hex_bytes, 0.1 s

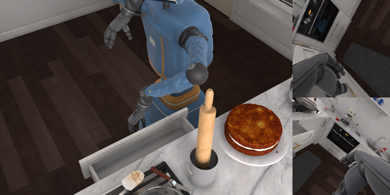R -149 927 1267, -1 100 0, -85 -1 -52, 96, tips 17 -13 122, 29 106 123, 6 107 125, -18 107 121. L -55 1282 981, 31 93 -21, 91 -22 36, 21, tips 15 -27 124, 25 -65 125, 6 -65 124, -14 -67 121. Camera 1291, -1 73 69, 100 2 0

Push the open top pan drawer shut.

80080080080080080000080080080080080080080080080080080080070B8068827B679F73DCAD8008008008008008008008008008007FE7F4
